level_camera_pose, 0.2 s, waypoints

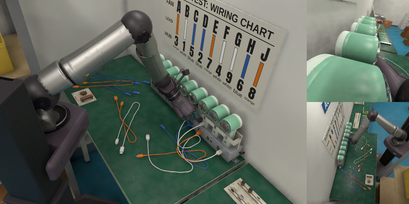R 193 826 856, 43 87 24, 47 1 -88, 1, tips 13 36 105, 18 57 110, 7 45 62, -10 43 56, -22 42 51. Base. Camera 901, 1 66 75, 100 -1 0
R548706464543587524547501412001t500500500i500500500m500500500r500500500l500500500 B500500500

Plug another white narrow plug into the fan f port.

R549706465543587524547501412000t507517491i504481487l501499501
